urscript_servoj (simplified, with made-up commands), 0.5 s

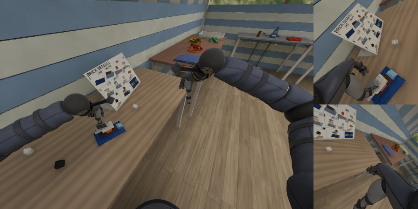R joints 86 50 -68 113 -117 90 -122, 547 -195 242, 0 0 -100, 100 0 0, 96, tips 15 -12 123, 21 106 124, 4 106 125, -13 107 122, -28 104 102. L joints 65 53 -65 118 43 -91 72, 537 238 122, 0 0 -100, -96 -27 0, 42, tips 15 -17 124, 23 -75 125, 7 -73 125, -10 -41 61, -22 -40 56. Torso joints 602. Base. Camera 133 -9 560, 74 -8 -67, -11 -99 0
right: servoj([1.5074, 0.8697, -1.1837, 1.9800, -2.0429, 1.5782, -2.1218])
right: rq_move(0)
right: set_thumb([0.015, -0.012, 0.123])
right: set_index([0.021, 0.106, 0.124])
right: set_middle([0.004, 0.106, 0.125])
right: set_ring([-0.013, 0.107, 0.122])
right: set_little([-0.028, 0.104, 0.102])
left: servoj([1.1395, 0.9335, -1.1337, 2.0649, 0.7580, -1.5812, 1.2620])
left: rq_move(143)
left: set_thumb([0.015, -0.017, 0.124])
left: set_index([0.023, -0.075, 0.125])
left: set_middle([0.007, -0.073, 0.125])
left: set_ring([-0.010, -0.041, 0.061])
left: set_little([-0.022, -0.040, 0.056])
set_torso([0.602])
set_base([0.000, 0.000, 0.0000])

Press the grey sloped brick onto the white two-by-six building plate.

right: servoj([1.5049, 0.8707, -1.1847, 1.9801, -2.0447, 1.5756, -2.1218])
left: servoj([1.2305, 0.6942, -1.1726, 1.7361, 0.7939, -1.4231, 0.9885])
left: rq_move(140)
left: set_thumb([0.015, -0.018, 0.125])
left: set_index([0.023, -0.075, 0.126])
left: set_middle([0.006, -0.076, 0.125])
left: set_ring([-0.010, -0.041, 0.065])
left: set_little([-0.022, -0.040, 0.058])
